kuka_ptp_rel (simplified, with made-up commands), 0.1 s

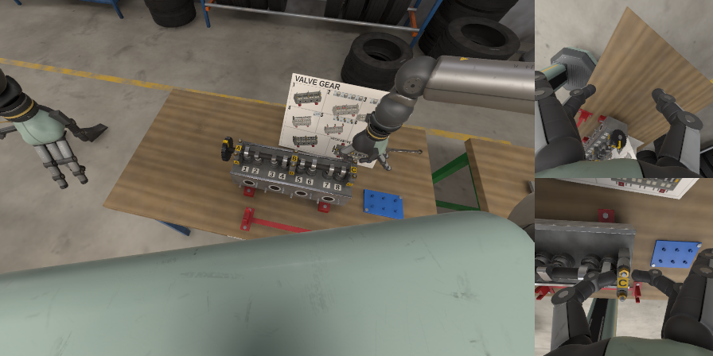R joints 94 65 -113 116 -72 -7 -118, 429 -346 192, 0 0 -100, -22 -98 0, 20, tips 0 -20 129, 23 101 131, 0 18 131, -23 100 131. L joints 123 65 -129 99 -80 11 -50, 490 452 315, 0 1 -100, 99 16 0, 83, tips 0 52 145, 23 -102 130, 0 -49 146, -23 -102 129. Torso joints 858. Base. Camera 117 -8 784, 44 -6 -90, -13 -99 0

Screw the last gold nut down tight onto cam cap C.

R: PTP_REL {A1 0.13, A2 -0.07, A3 -0.12, A4 0.05, A5 0.05, A6 -0.08, A7 -10.88}
R: GRIP(19.3)
L: GRIP(83.9)
